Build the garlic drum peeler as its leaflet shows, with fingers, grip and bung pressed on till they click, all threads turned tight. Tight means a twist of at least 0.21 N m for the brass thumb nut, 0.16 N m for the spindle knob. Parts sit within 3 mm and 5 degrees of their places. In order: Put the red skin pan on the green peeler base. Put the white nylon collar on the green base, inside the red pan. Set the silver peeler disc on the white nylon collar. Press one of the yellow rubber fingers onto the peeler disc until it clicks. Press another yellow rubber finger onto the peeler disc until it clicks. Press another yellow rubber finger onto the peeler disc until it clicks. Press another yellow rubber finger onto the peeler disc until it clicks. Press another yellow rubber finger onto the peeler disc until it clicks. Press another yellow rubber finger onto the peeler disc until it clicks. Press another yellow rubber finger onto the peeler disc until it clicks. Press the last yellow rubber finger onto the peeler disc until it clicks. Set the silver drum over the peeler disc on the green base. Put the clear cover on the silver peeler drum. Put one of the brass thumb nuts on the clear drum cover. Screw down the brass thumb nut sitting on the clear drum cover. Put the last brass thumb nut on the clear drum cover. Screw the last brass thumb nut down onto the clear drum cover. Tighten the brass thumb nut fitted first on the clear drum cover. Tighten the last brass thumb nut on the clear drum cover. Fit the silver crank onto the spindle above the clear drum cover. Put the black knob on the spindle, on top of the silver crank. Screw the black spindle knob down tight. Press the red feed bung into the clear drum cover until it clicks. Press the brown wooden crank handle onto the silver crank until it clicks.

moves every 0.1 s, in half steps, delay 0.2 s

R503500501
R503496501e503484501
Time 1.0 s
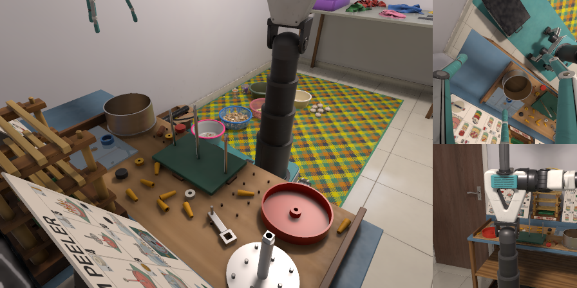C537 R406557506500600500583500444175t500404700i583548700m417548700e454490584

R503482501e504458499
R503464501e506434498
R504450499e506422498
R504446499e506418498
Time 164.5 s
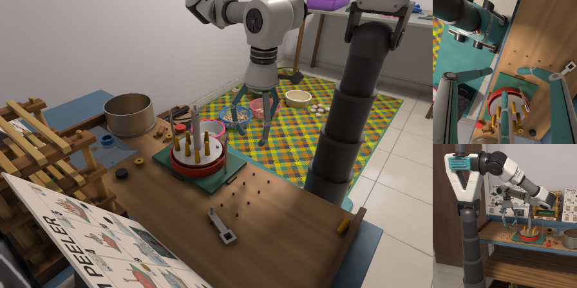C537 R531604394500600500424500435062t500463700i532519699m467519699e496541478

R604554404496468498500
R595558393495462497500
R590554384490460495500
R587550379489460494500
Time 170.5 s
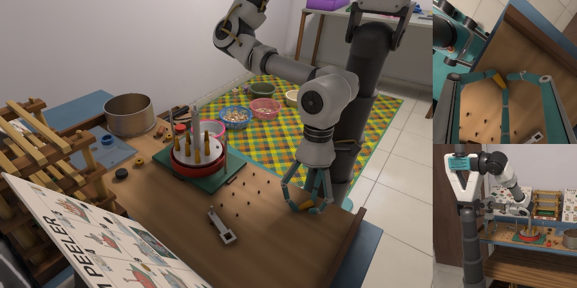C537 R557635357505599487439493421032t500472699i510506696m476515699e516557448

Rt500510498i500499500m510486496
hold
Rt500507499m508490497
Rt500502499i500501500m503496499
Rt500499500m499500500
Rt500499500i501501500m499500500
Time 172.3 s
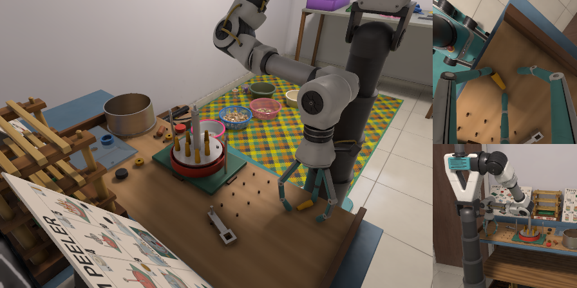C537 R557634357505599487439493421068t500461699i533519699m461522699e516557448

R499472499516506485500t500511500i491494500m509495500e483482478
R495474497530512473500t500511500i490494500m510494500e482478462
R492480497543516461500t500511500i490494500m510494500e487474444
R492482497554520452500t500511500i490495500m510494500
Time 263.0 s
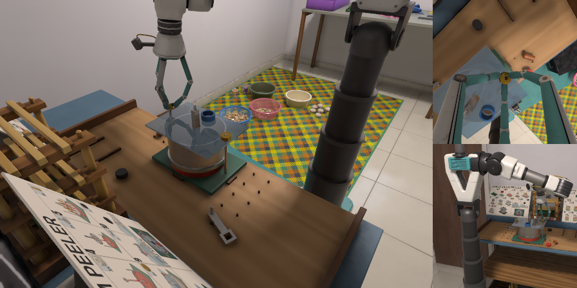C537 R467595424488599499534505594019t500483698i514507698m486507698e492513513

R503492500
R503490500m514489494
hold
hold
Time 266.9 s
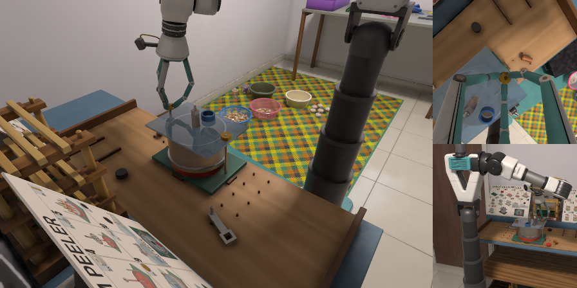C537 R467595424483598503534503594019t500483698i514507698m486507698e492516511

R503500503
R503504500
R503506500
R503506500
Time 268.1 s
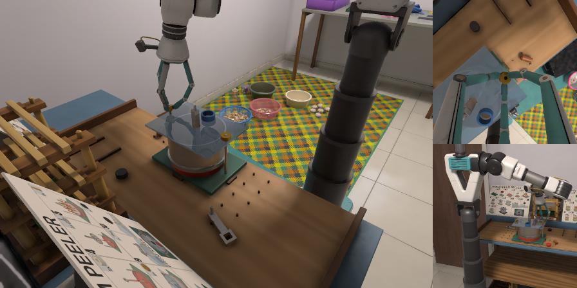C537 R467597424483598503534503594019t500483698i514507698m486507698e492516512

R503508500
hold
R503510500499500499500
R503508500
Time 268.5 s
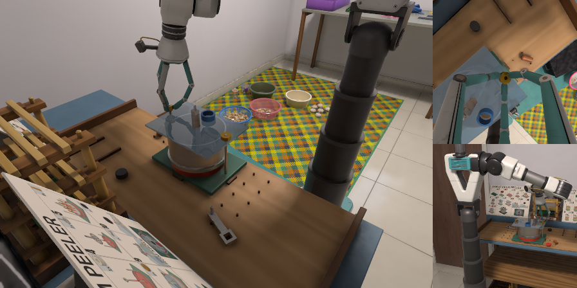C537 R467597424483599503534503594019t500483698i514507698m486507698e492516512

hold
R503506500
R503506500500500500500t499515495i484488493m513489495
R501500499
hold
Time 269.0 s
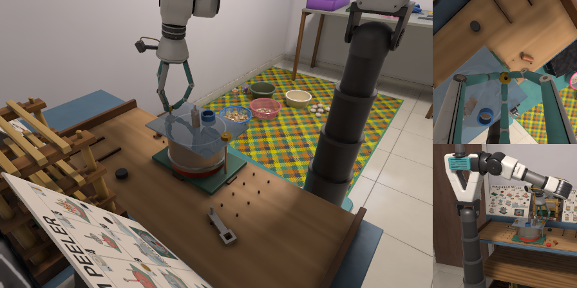C537 R467597424483599502534504594020t500483698i515507698m486507698e493515512

hold
R503502500
hold
Rt499516495i482485491m517487493
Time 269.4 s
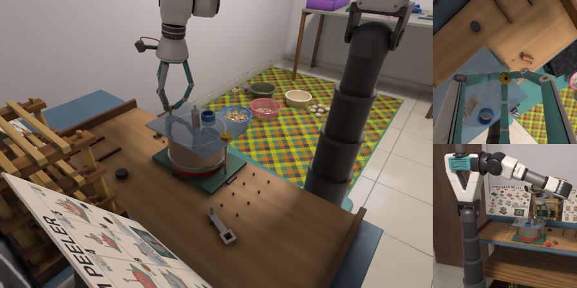C537 R467597424483599502534504594019t500483698i514507698m486507698e492515512

R503506500
R503510500i481485491
R503512500
Rt500511497i487490495m511491496
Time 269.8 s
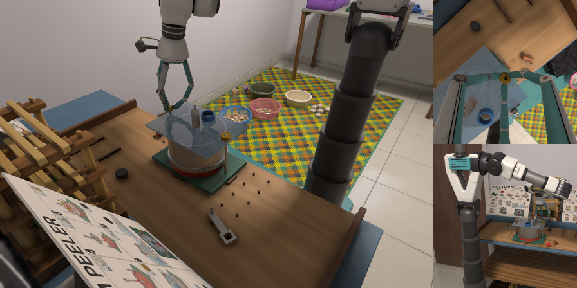C537 R467597424483599502534504594019t500483698i514507698m486507698e492515512

R501512499500496500500t500503499i497498499m503498499
R500514500500490494500t500499500i501500500m499500500
R494516500500480476500t500499500i501501500m499500500
R492518500498472464500t500501500i497500500m504498499
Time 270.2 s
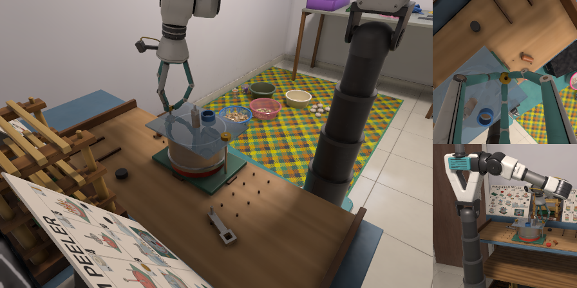C537 R467597424483599502533504594020t500483698i514507698m486508698e493515512

R495516497499466469500t500510498i489495499m514493496e485472495
R499516499498468480500t500517495i482490496m523488491e479454495
R504516499499476490500t500517494i480488494m524487490e482456498
hold
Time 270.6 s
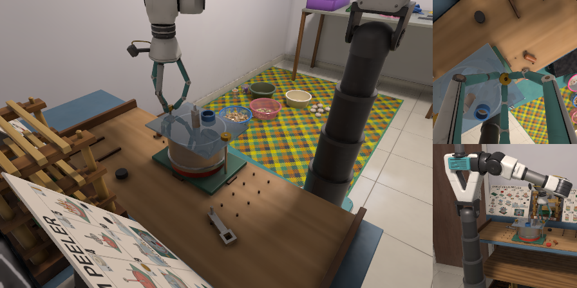C537 R466598424496600500521501598021t500482698i514508695m484508699e491513511

hold
Rm524488491
Rt500515495
hold
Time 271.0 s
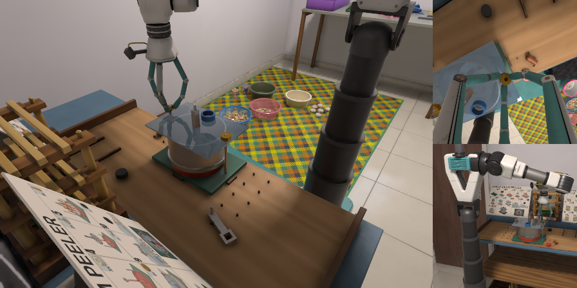C537 R466598424499600500511500599020t500484698i513509696m484507698e489508510

R506518500499532499500
R506518500499580499500
R506518500499624499500m525489490
R507518499499646499500m524487490
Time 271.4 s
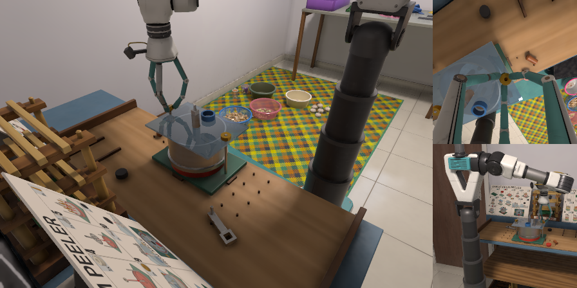C537 R466598424499600500519500598020t500484698i513508695m484508699e489508511

R506518500499656499500
R504518499497658497500
R504518499497660497500
R506516497497660497500i477497495m517479491
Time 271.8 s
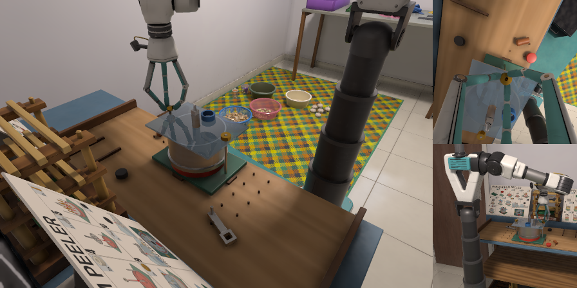C537 R466598424498600500583501555021t500484697i517502695m490514698e489510511

R506516497499660499500i477502496m513475491
R506514497499660499500t500516494i478508497m508472492
R506512495499660499500t500515495i481505497m510477493
R503510492497660500500
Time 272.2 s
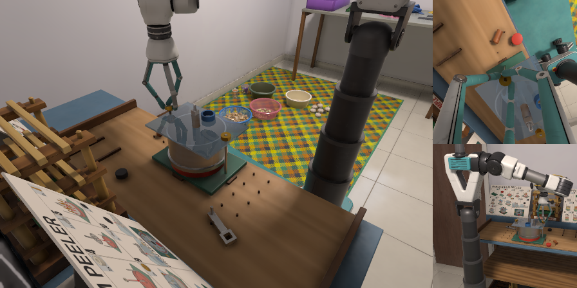C537 R466598425499600501595501470020t500484698i512491692m499519696e491512511

R502508490497660500500
R503508492497660500500t500518495i486509500m502478497
R505506493497660500500m499479498
R505506493497660500500t500519494i486510501
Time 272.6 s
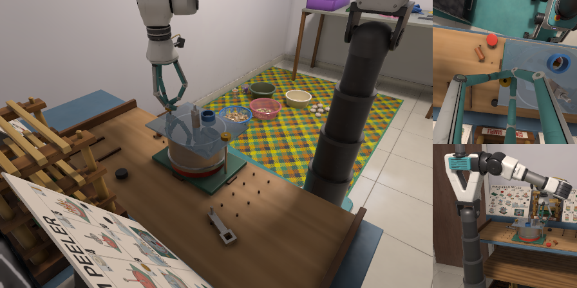C537 R466599425500600501536501407021t500484698i506485689m512515692e492516511

R502506493499660501500t500520494i485509500m499479497
R500508494499660501500
R497508494499660501500t500521493i484509499
R496508496499660501500t500522493m499479497
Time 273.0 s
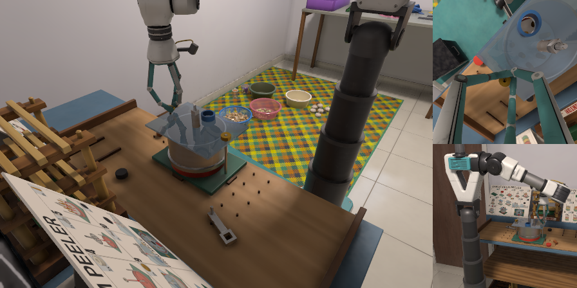C537 R467599424500600501450501413021t500484699i506485690m513514692e494520511

R496510498499660501500
R496510501500660500500i483508499
R497510503500660500500t500522493i483508499
R494508505501660501500t500520493i482504497m498489499
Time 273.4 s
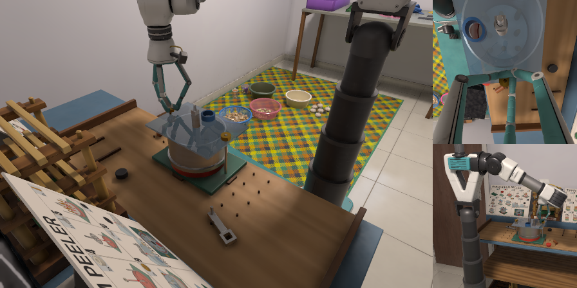C537 R467599423501600500401501484021t500484699i505486691m517510691e498527510

R494508505501660501500t500516495i487507498m493492502
R495508507503660500500t500511497i493506500m490498504
R498510510503628500500t500509498i495508501m487497505
R499510511503576500500t500500499i504513503m478503507
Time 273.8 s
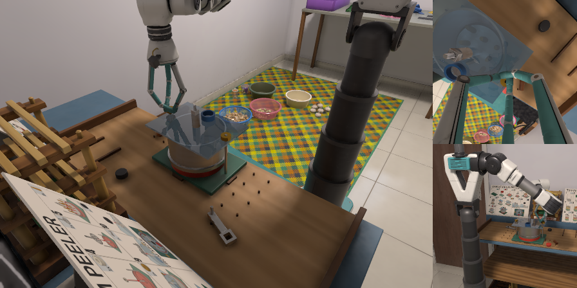C537 R467599422500600498426501567014t500488699i505489694m516503691e503536507

R502510511503500500500t500491500i514518505m468508509
R504510510503430500500t500490500i517520505m465510509
R508510509503382500500t500490501i516520506m461510510
R512510505503358500500t500496500i504510501m458510510
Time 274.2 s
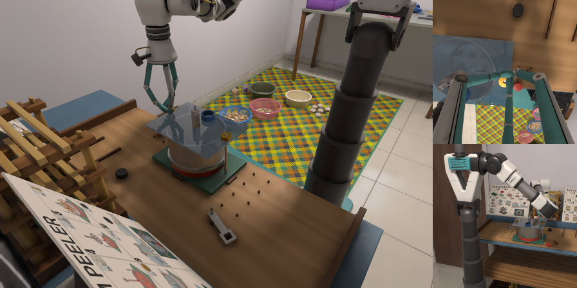C537 R465599423499600499454501589017t500481699i514497697m510506691e508543504

R514510501501350499500i499504500m461506508
R504500499500350500500t500501500m496499501
R504500499501350499500m510496499
R503500500500350500500m513495498
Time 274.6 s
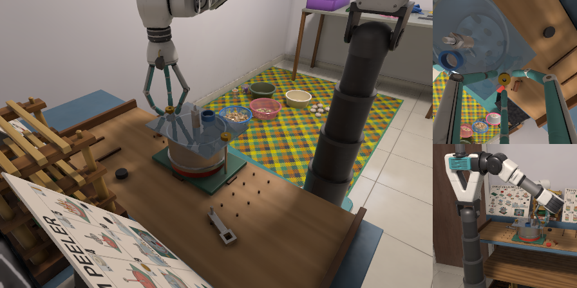C537 R466600424500600500405500532045t500475699i521512699m466517701e502535508

R503500500500348500500
R503500500499348499500
R503500500499348499500m501500500
R503500500500350500500
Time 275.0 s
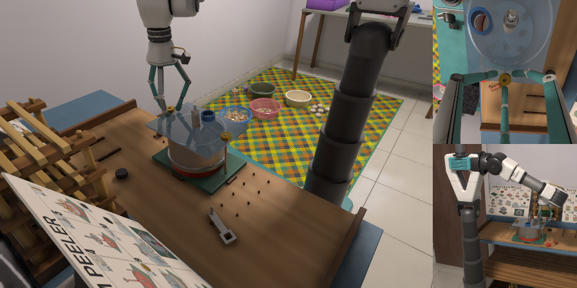C537 R466600424500600500414500449036t500476700i521512699m479512699e497526510

R503500500500350500500
R503500500500350500500
R503500500500348500500
R503502500500348500500
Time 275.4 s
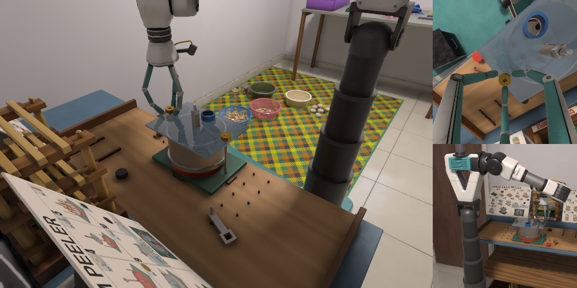C537 R466600424500600500482500402035t500476700i521512699m479512699e494520511

R503500500500348500500
R503500500500348500500
R503500500500350500500
R503502500500350500500
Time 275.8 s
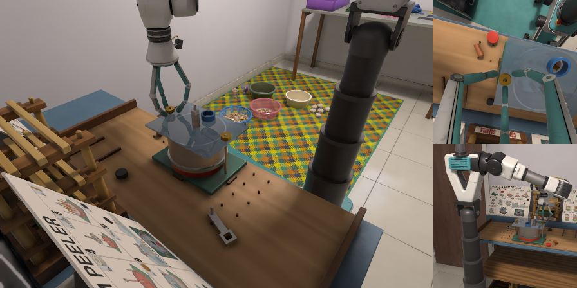C537 R466600424500600500563500422035t500476700i521512699m479512699e492515511

R503500500500350500500
R503500500500348500500
R504500502500348500500
R503500500500348500500
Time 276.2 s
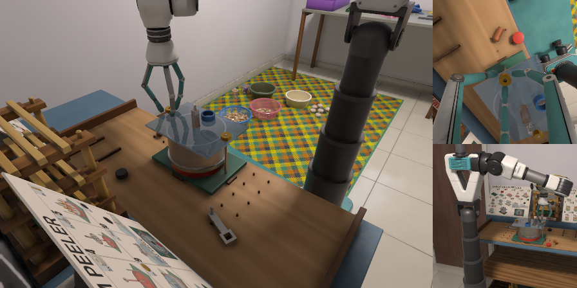C537 R466600424500600500600500496035t500476700i521512699m479512699e490512511

R503500500499348501500
R503500500499350501500t500501500
R503500500500372500500t500506500i495497500m505497500
R503502500500406500500t500512500i490494500m509494500
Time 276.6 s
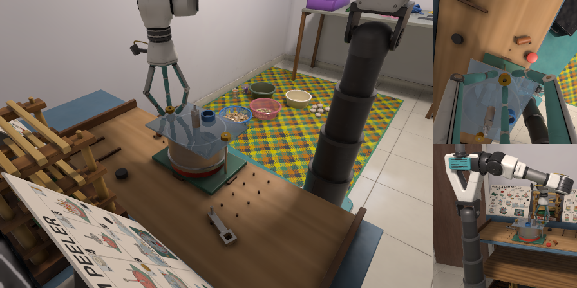C537 R466600424500600500568500573035t500476700i521512699m479512699e489510510

R503502500500444500500i490494500m510494500
Rt500504498i495497498m506497498
R504502502t500511495i487491493m516491493
Rt500519492i478486489m524487489
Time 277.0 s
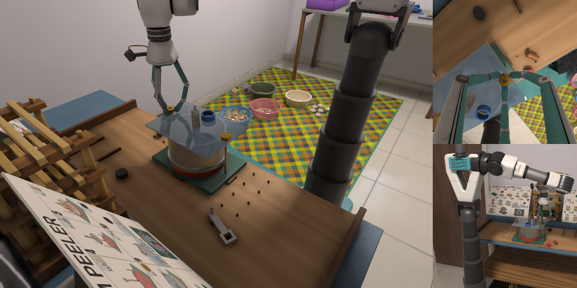C537 R466600424500600500523500597024t500482701i515510701m483509701e489508510

Ri479488490m523488490
Rt500518493i479488491
R504500502500512500500
R504500502500554500500t500517494
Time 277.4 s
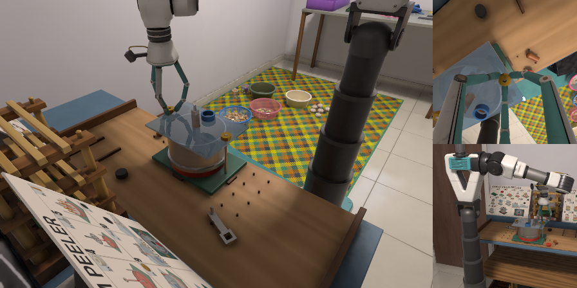C537 R466600424500600500521500598021t500483699i515509699m485509699e489508510

R504500502500602500500
R504500502500638500500m521486491
R504500502500652500500
R504500502500656500500i477491491m520485491
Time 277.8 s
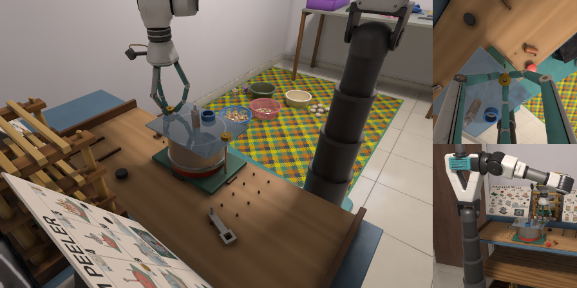C537 R466600424500600500552500585021t500483698i516507699m486510699e489509511

R504500502500658500500
R504500502501658501500
R504500502501658501500
R504500502500658500500
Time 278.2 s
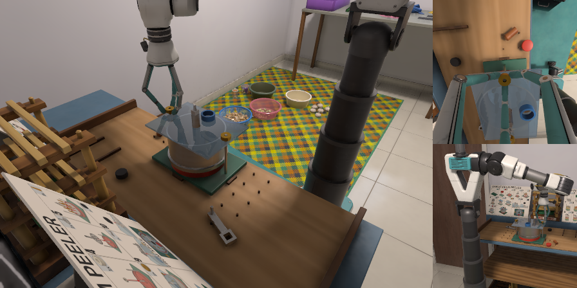C537 R466600424500600500599500514021t500483698i515508699m485509699e490510511

R504500502500658500500
R506500500500658500500
R506500500500658500500
R504500499500658500500i480488491m522486490
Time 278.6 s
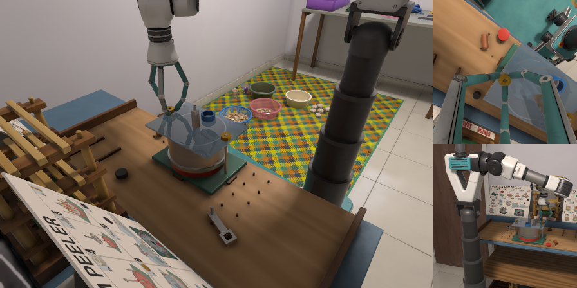C537 R466600424500600500573500432021t500483698i514509699m484509699e491513511

R504500499500658500500
R504500499500658500500e516530499
R504500499500658500500
R504500499500658500500
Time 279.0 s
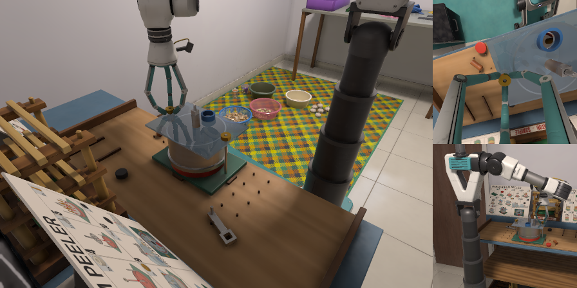C537 R466600424500600500493500400021t500483698i515508699m485509699e493517511

R503500500500658500500
R504500499500658500500t500516495i478489491m521485490
R503500500500658500500
R503500500500658500500
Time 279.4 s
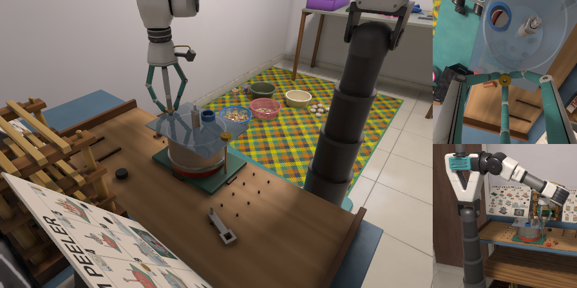C537 R466600424500600500418500443021t500483698i515508699m485510699e496523511

R503500500500658500500
R503500500500658500500
R503500500500658500500
R503500500500658500500
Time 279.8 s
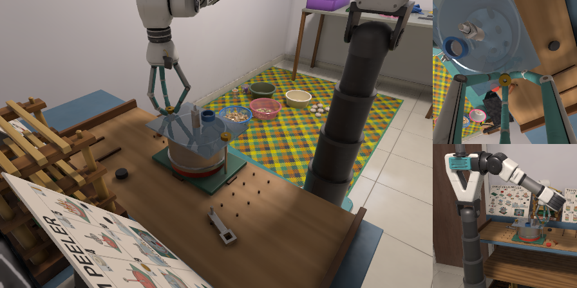C537 R466600424500600500404500528021t500483698i515508699m485509699e500531509

R503500500500646500500t500511497i484493494m514489494
R503500500501600501500t500503499i495498499m504497499
R503500500501538501500t500499500i500501500m499500500
R503500500501460501500t500499500i501501500m499501500
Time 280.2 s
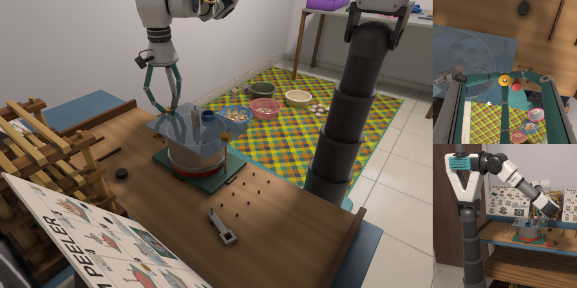C537 R466600424500600499459501591022t500483699i515508699m485509699e507542505

R503500500500402500500t500499500i501501500m498500500
R503500500500366500500t500498500i501501500m498501500
R503500500500352500500t500498500i502501500m498501500
R503500500500348500500
